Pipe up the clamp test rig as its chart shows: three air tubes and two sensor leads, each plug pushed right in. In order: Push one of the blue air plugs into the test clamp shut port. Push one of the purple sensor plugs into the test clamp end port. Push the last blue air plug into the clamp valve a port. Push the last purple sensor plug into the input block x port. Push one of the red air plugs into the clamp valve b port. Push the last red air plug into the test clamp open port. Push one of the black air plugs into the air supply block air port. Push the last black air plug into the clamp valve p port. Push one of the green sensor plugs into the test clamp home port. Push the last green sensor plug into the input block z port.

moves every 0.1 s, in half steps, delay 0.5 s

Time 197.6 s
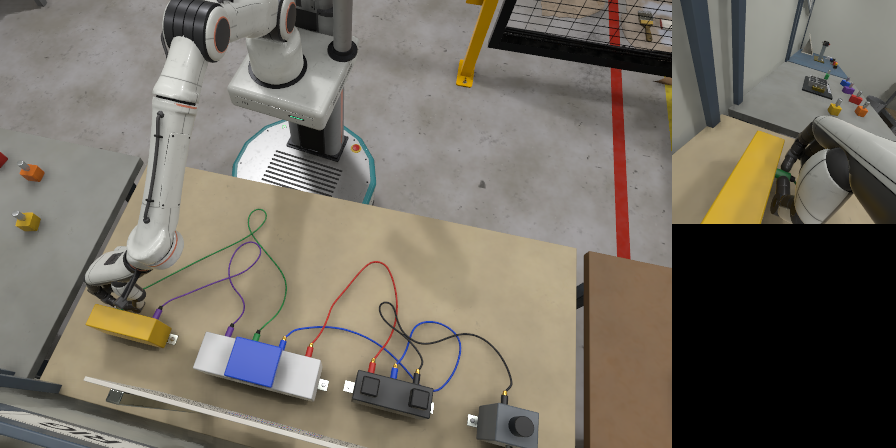C565 R368755316490594468405500530001t524550654i526581657m509565588r485562579l468560573e432642417

R507472535i500503500m500500509r500496506l501499505
R512454556i500498500m500499508r500497506
R514442568t500497500i500499500m500499507r500500503l501500502
R516434574t499492500i499506500m500500503r500500503l501500502
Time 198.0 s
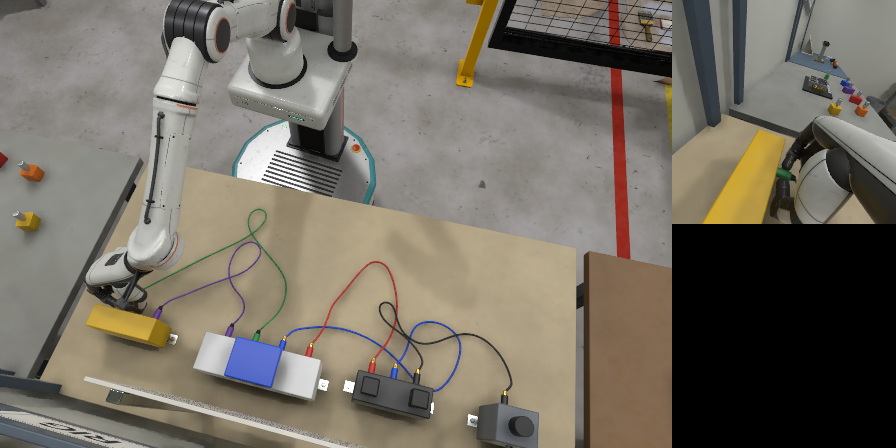C565 R368755316491594468405500530007t524546654i525585656m509564590r485561580l468559573e432642416

R516434576t499490501i499509501m500500502r500500503l500500502
R516434576r500500503l500500503
R515440571r500500503
R512452556
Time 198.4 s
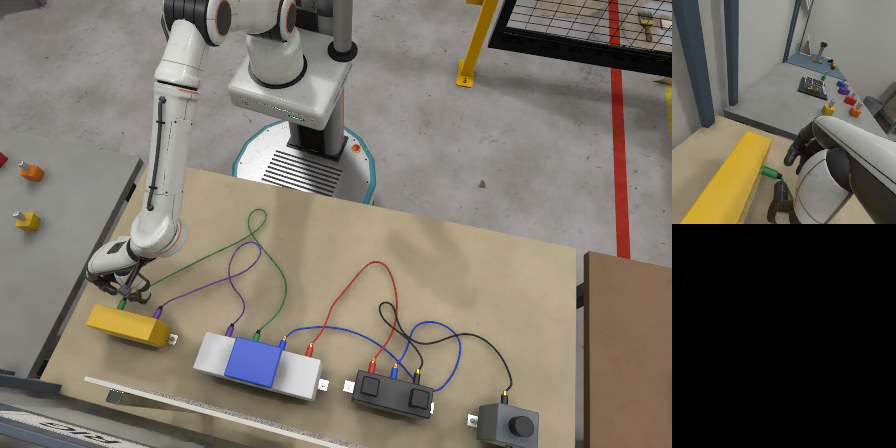C565 R370750323490594468405500530014t524542655i525593656m509563602r486557589l469556580e434634422

R509468539l501499501
R505482521
hold
R499500502
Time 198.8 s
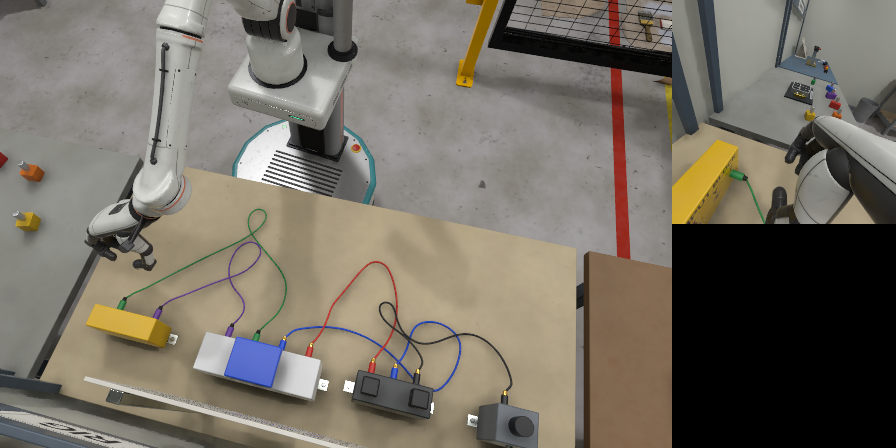C565 R374735339490594467404500529027t523533656i524601657m509562605r486557592l469556583e438619438

hold
hold
hold
R501498503
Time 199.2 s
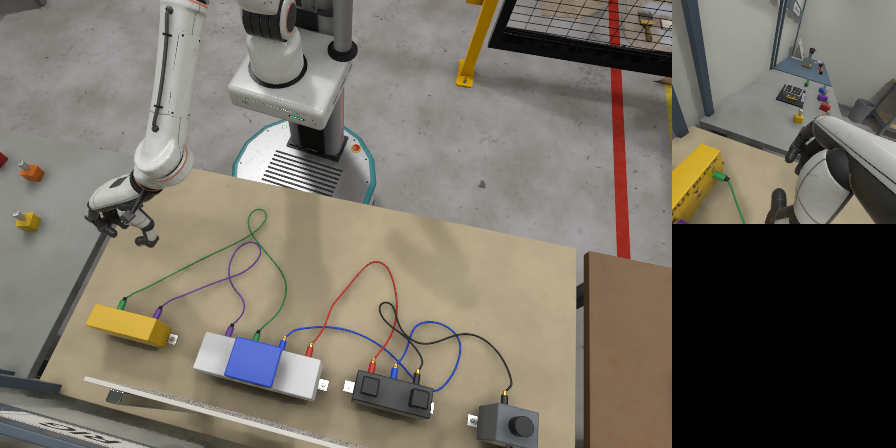C565 R376728348490594468405500530029t523531656i524601657m509562606r486557594l470555585e441613447

R503498504
hold
hold
hold
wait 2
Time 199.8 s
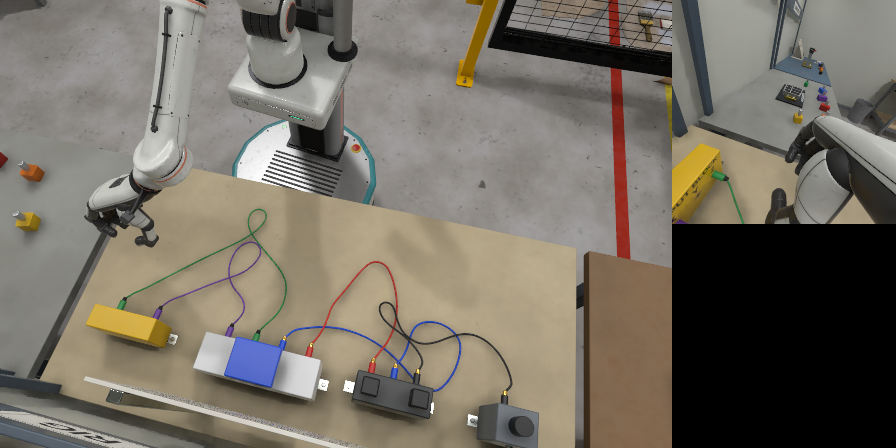C565 R376728348491594468405500530029t524531656i524601657m509562606r486557594l470555585e440613447

hold
hold
hold
hold
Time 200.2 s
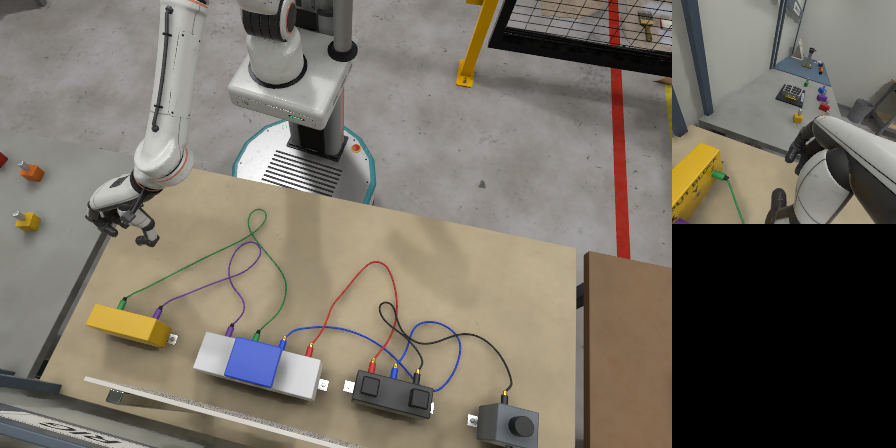C565 R377728348491594468405500530029t524531656i524601657m509562606r486557594l470555585e441613447

hold
hold
hold
hold
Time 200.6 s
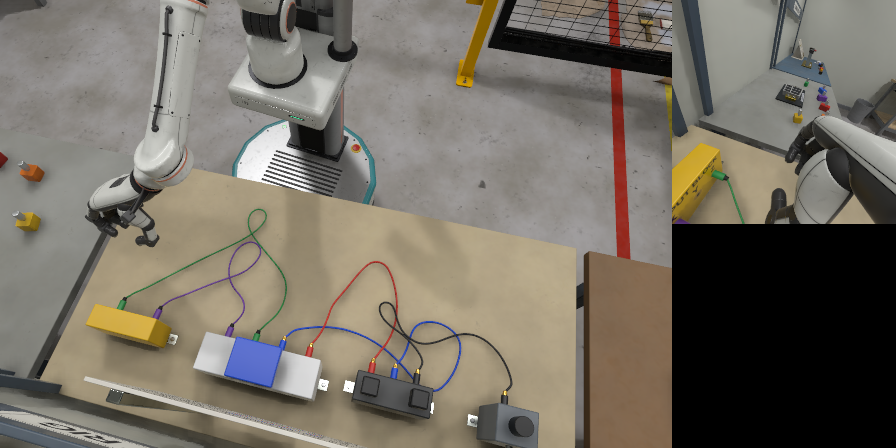C565 R377728348491594468405500530029t524531656i524601657m509562606r486557594l470555585e441613447

done
